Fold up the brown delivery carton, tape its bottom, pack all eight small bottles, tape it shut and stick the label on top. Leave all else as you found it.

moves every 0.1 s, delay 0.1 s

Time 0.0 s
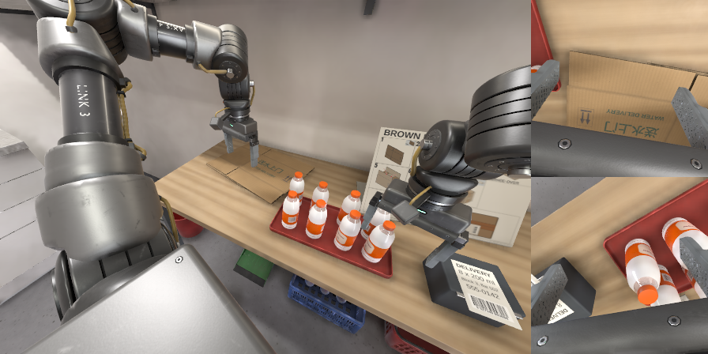C537 R565583301500600500429500571110e573483240 L480575374500600500429500571110e427492340 E545537

hold
E491499
E469496
E437491
E403486
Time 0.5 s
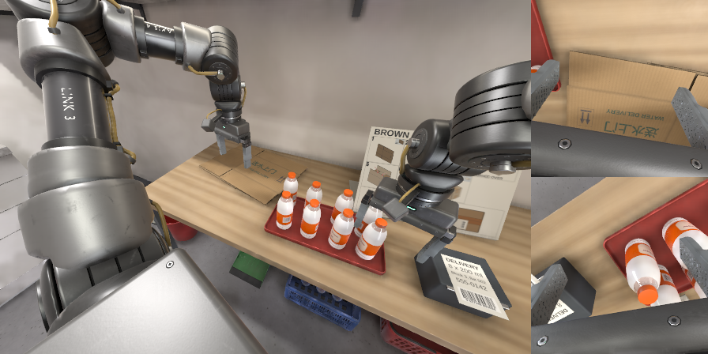C536 R556583307500600500422500563110e571484248 L464576371500600500422500563110e415492332 E538536

E377483
E361481
E358481
E367482
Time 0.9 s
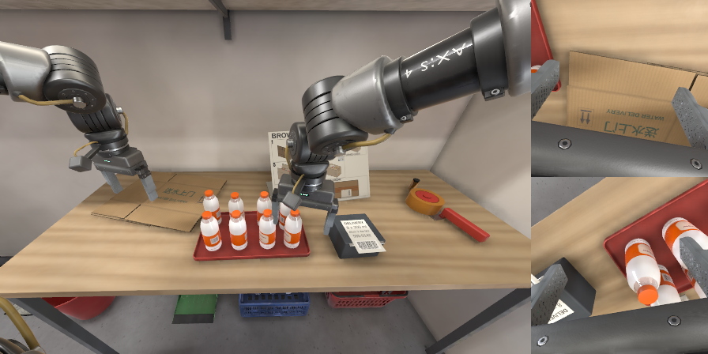C531 R504585325500600500401500512110e548486282 L391578330500600500401500512110e371494271 E506532

E391485
E424489
hold
hold
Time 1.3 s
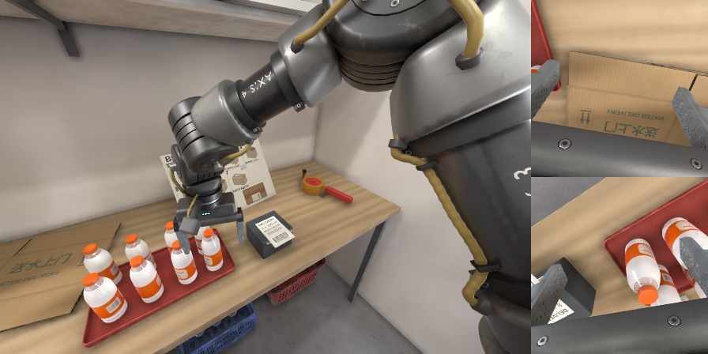C528 R464587319500600500404500472110e521487297 L358579279500600500404500472110e362496218 E483529

hold
hold
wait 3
B500500499
B500500494
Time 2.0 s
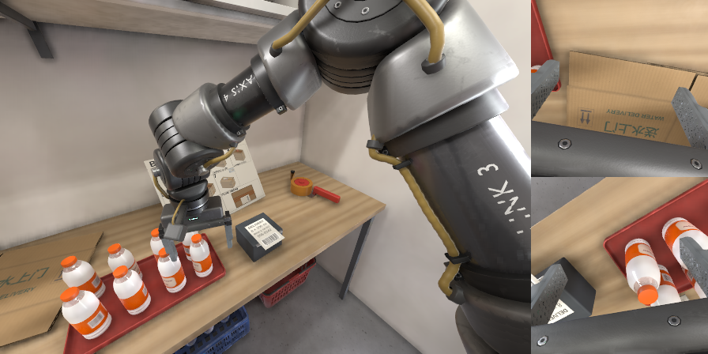C528 R462587319500600500404500471110e520487297 L358579278500600500404500471110e362496216 E483529

B500500487
B500500479
R501500501 L501500501 B500500472
B500500464
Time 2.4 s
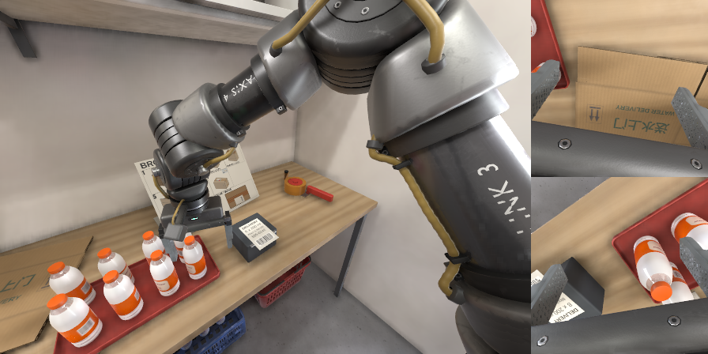C528 R462587319500600500404500471110e520487297 L358579278500600500404500471110e362496216 E483529

R501500500 L501499501 B500500458
L501499501 B500500452
R501500500 B500500447
B500500441
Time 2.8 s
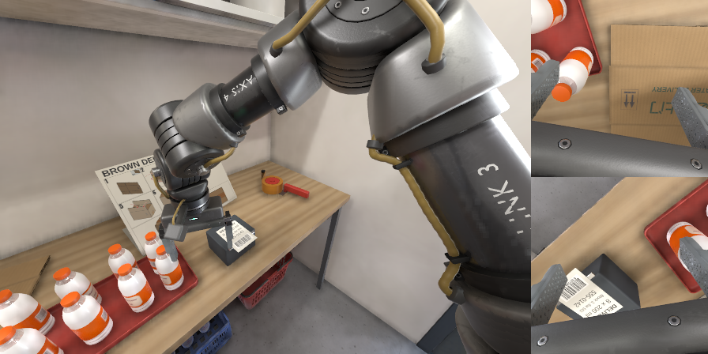C528 R463587319500600500404500471110e518487298 L358579278500600500404500471110e362496213 E483529

L501500501 B500500435
B500500431
R502500500 B500500427
B500500425
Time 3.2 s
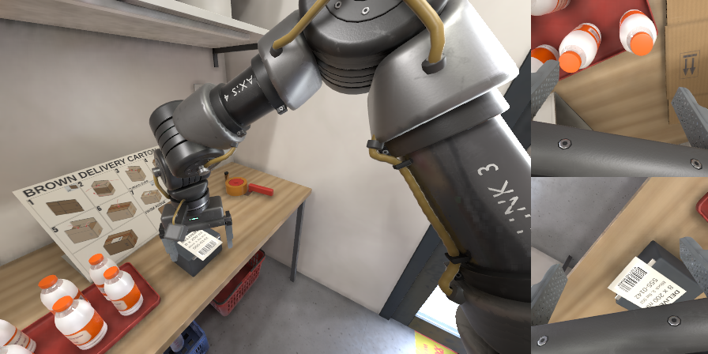C528 R463587319500600500404500471110e520487297 L358579278500600500404500471110e362496216 E483529

R501499500 B500500420
B500500417
B500500417
B500500416
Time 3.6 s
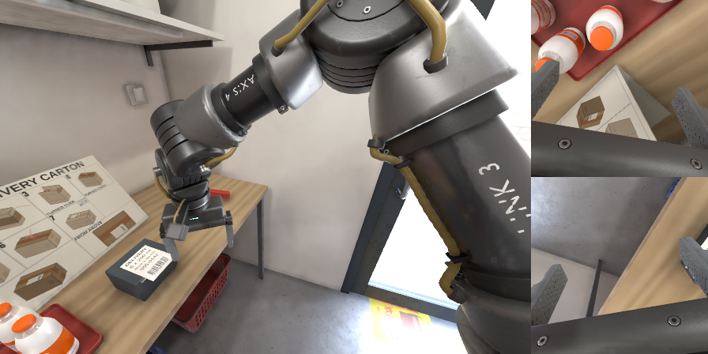C528 R463587319500600500404500471110e520487297 L358579278500600500404500471110e362496216 E483529

B500500415
L501499500 B500500415
B500500417
B500500417
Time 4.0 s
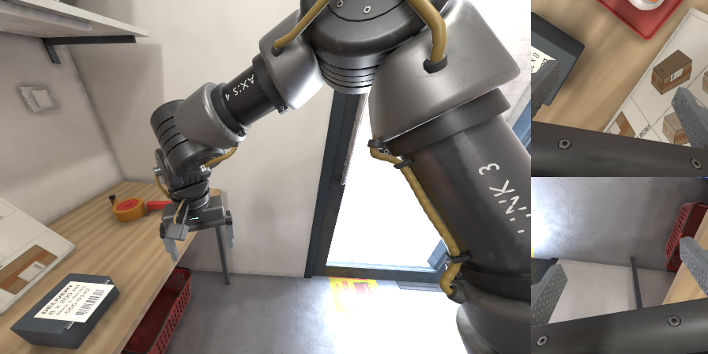C528 R463587319500600500404500471110e521487297 L358579278500600500404500471110e363496217 E483529

B500500420
B500500424
B500500426
L500500499 B500500431
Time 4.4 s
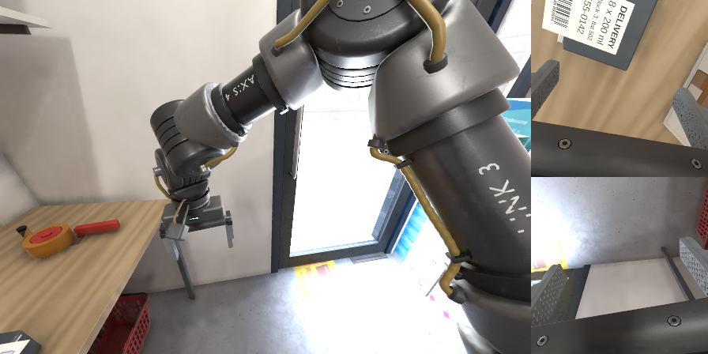C528 R463587319500600500404500471110e520487297 L358579278500600500404500471110e362496217 E483529

B500500434
B500500440
B500500446
R499500499 B500500451
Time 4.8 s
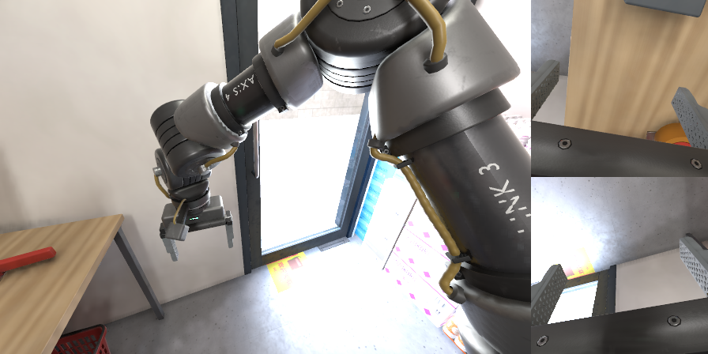C528 R463587319500600500404500471110e519487298 L358579278500600500404500471110e362496214 E483529

B500500458
L500500499 B500500465
B500500471
B500500479
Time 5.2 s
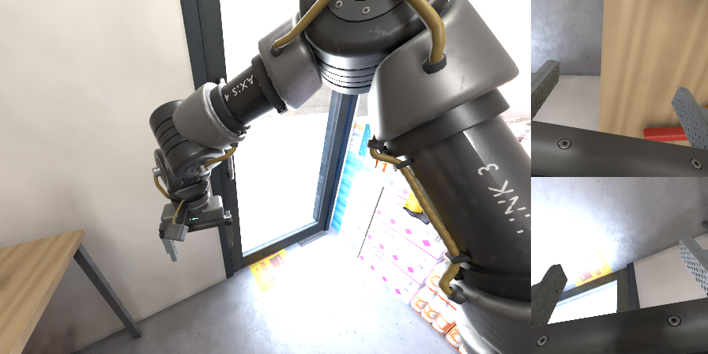C528 R463587319500600500404500471110e520487297 L358579278500600500404500471110e362496216 E483529

L499499499 B500500486
R499500499 B500500493
L499500499 B497500498
B490500501
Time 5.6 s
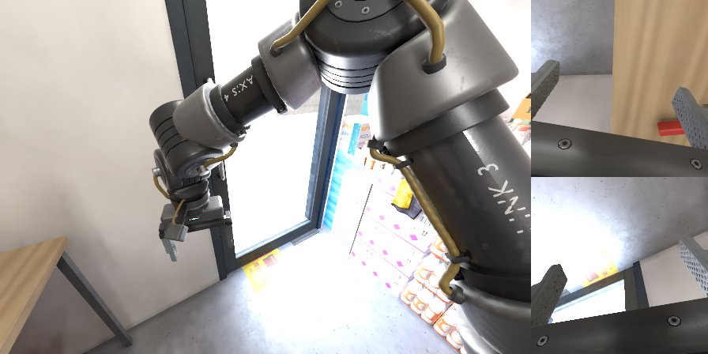C528 R462587318500600500404500471110e520487297 L358579278500600500404500471110e362496216 E483529

B481500501
B472500500
L502498497 B464500500
B456500500
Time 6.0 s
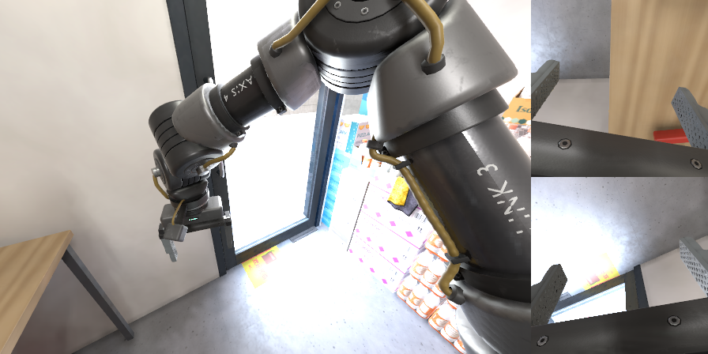C528 R462587318500600500404500471110e520487297 L358579278500600500404500471110e362496216 E483529

B448500500
B442500500
R501498498 B438500500
B433500500
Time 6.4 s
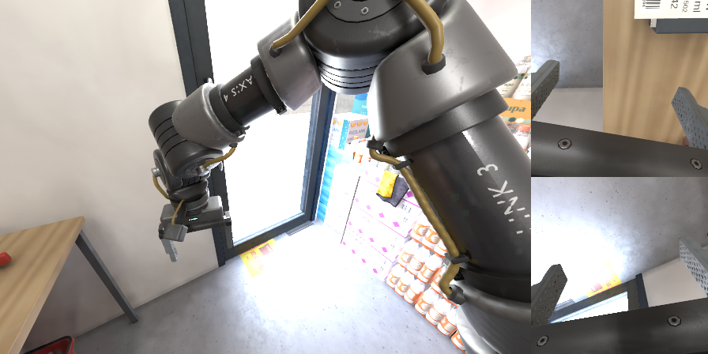C528 R463587318500600500404500471110e520487297 L358579278500600500404500471110e362496216 E483529

B432500500
B431500500
B430500500
B430500499
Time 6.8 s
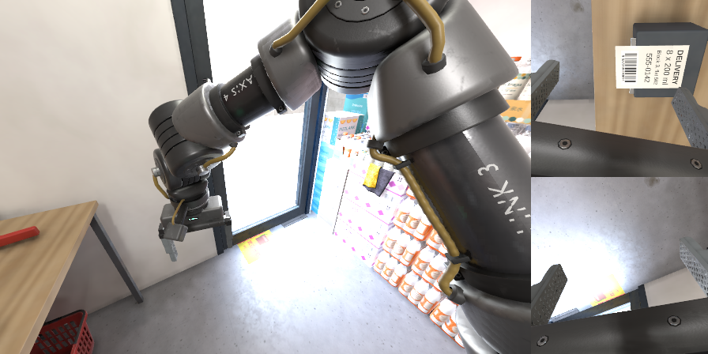C528 R463587318500600500404500471110e520487297 L358579278500600500404500471110e362496216 E483529

B433500499
B436500500
B442500500
B448500500
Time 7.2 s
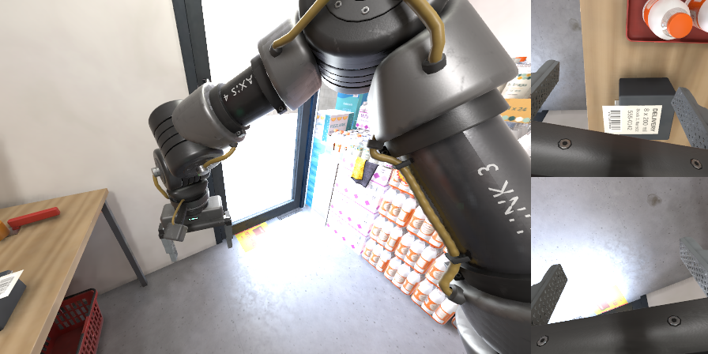C528 R462586319500600500404500471110e520487298 L358579278500600500404500471110e362496217 E483529

B453500500
B460500500
B469500500
B477500500
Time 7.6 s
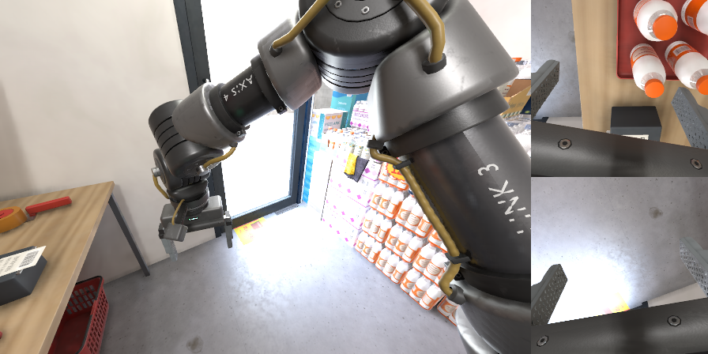C528 R462586319500600500404500471110e519487299 L358579278500600500404500471110e362496218 E483529

B487500500
hold
B500500505
B500500512
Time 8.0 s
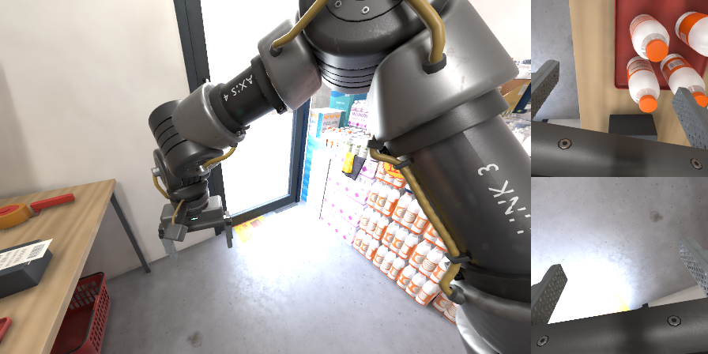C528 R462587319500600500404500471110e520487297 L358579278500600500404500471110e362496216 E483529

B500500520
B500500527
L499500498 B500500534
R499500500 B500500540
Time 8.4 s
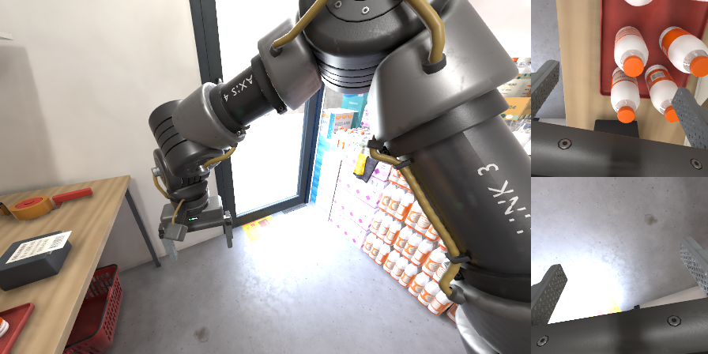C528 R462586319500600500404500471110e520487297 L358579278500600500404500471110e362496216 E483529

B500500546
L500499499 B500500553
B500500558
B500500564
